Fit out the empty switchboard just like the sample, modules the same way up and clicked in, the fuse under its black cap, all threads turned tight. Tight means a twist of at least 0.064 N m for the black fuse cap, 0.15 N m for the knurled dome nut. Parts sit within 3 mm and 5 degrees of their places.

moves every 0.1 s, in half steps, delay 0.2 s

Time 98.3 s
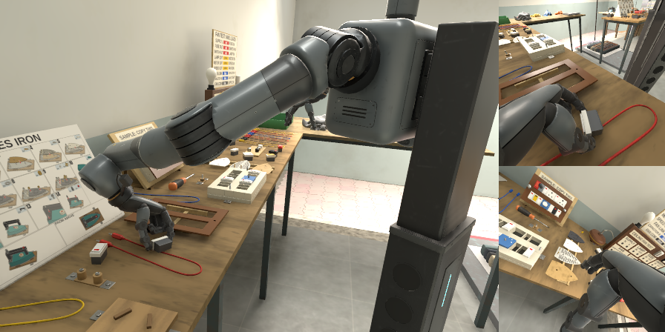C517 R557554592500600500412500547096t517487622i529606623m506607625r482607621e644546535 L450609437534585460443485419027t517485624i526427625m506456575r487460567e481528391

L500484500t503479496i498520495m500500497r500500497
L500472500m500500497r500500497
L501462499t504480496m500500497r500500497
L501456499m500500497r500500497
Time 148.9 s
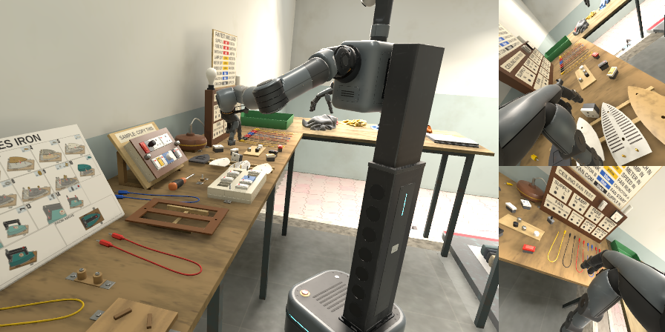C517 R606554721500600500416500555096t517487622i529606623m506607625r482607621e687546656 L489581610501600500480500402070t517512622i529395624m506457576r487460567e518521507

L498500515496476484500i498516501
L496500525494460473500t500498500i500502500
L496500534494446464500t500490500i499509500m500500498r500500498
L496500539499438460500t500499500i500502500m500499500r500499500
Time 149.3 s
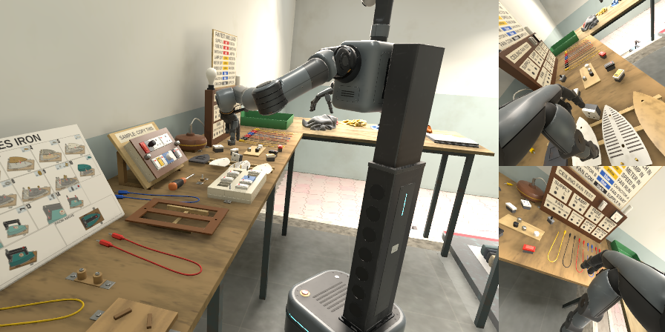C517 R606554721500600500416500555096t517487622i529606623m506607625r482607621e687546656 L489581613510599499494500400046t517496624i527411625m506457575r487460567e518522509

L496500539506434456500
L498504537512434457500m500500501r500500501
L499512534514436460500
L499524528517442465500
